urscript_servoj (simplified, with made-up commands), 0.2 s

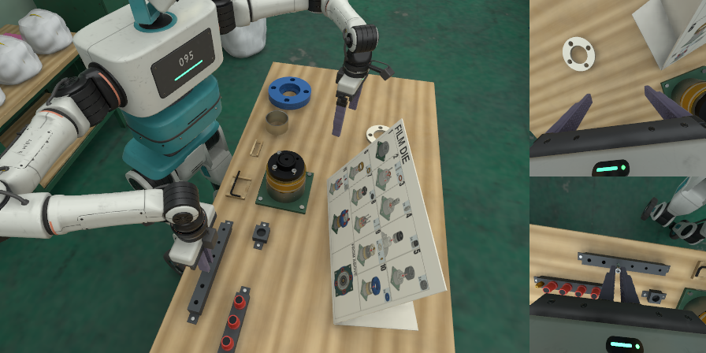R joints 106 63 -111 112 -86 81 27, 419 -303 80, 0 0 -100, -35 94 0, 11. L joints 93 53 -88 97 -88 94 -130, 480 281 128, 0 0 -100, 10 -100 0, 124. Torso joints 387. Base. Camera 734 -472 824, -37 49 -79, 82 58 -3
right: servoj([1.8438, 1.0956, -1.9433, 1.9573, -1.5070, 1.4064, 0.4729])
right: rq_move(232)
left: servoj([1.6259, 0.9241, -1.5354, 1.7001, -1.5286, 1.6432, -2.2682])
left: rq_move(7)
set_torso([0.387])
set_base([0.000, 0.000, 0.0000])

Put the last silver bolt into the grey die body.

right: servoj([1.9021, 1.0969, -1.9217, 1.9568, -1.4567, 1.4647, 0.4667])
right: rq_move(255)
set_base([0.000, 0.000, 0.0003])
